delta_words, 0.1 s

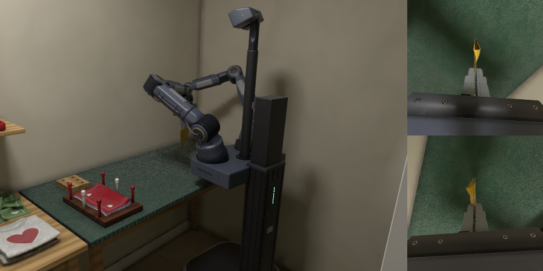R -90 456 1966, 0 100 1, 99 0 -14, 2. L -110 456 1808, -1 100 0, -99 -1 14, 2. Base. Camera 680, 1 27 96, 100 -4 0

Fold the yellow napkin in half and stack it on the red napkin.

R left 20 up 6 near 36 ccw 10 close 1 L right 6 up 6 near 38 ccw 10 close 2 B500500500
